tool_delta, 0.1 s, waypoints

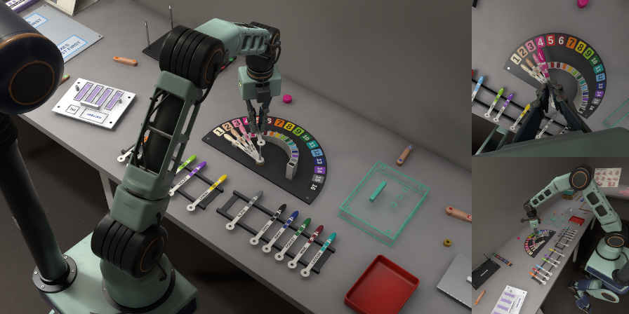R 60 1133 1085, 0 100 0, 98 0 19, 9. Base. Camera 1238, 0 76 65, 100 0 0

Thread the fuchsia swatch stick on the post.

R500500512500499501491 B499501500
